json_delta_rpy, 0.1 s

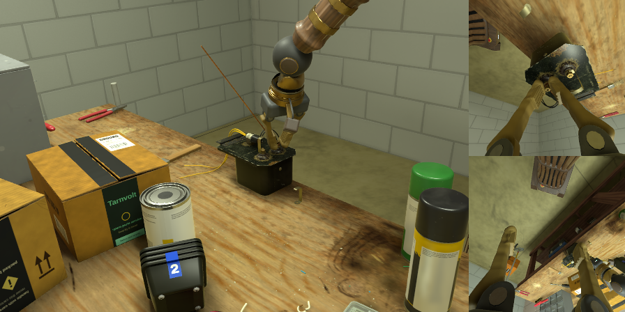R 363 21 379, 0 0 -100, 0 100 0, 100. L 567 304 106, 22 -28 -93, 77 63 -1, 9. Camera 322 1119 468, 36 -83 -42, -93 -37 -6

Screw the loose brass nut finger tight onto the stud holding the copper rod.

{"left": {"position": {"x": -0.9, "y": -1.3, "z": -0.5}, "rotation": {"roll": 0.0, "pitch": 0.0, "yaw": 10.4}, "grip": 0.15}}
